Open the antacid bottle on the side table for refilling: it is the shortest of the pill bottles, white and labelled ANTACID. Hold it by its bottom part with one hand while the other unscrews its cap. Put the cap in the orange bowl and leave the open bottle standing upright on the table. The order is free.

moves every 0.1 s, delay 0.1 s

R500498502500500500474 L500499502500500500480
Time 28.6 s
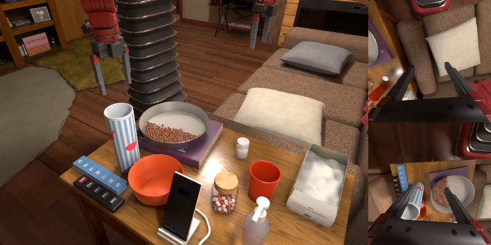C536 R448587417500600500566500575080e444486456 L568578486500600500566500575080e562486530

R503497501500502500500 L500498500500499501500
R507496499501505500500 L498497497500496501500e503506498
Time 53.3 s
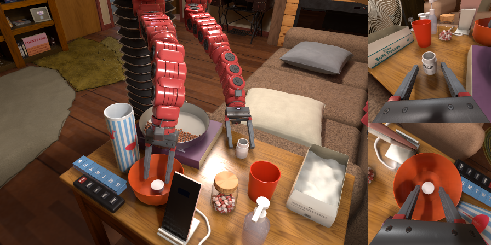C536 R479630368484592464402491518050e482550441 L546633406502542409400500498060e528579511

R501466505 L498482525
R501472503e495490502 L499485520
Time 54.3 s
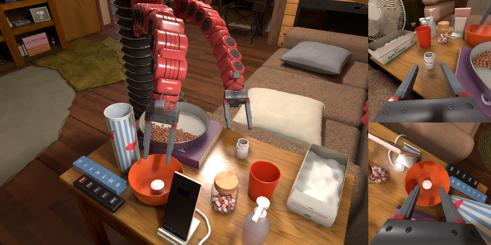C536 R480616370484592464402491518050e479543443 L545625416502542409400500498060e528569518

R500498502
L500498501
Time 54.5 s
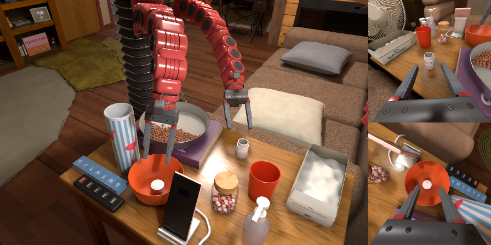C536 R480616370484592464402491518050e479543443 L545625416502542409400500498060e528569518

hold
hold
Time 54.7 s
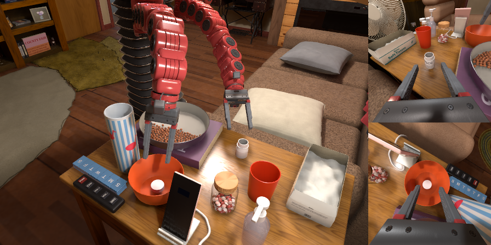C536 R480616370484592464402491518050e479543443 L545625416502542409400500498060e528569518

hold
hold
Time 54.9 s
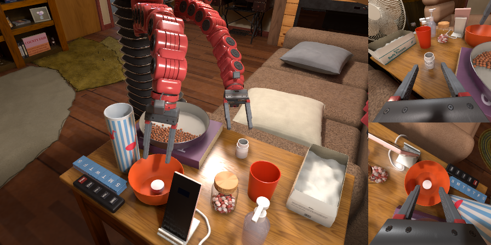C536 R480615370484592464402491518050e479543443 L545625416502542409400500498060e528569518

hold
hold
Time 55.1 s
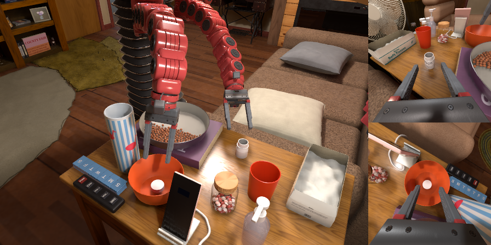C536 R480616370484592464402491518050e479543443 L545625416502542409400500498060e528569518

hold
hold
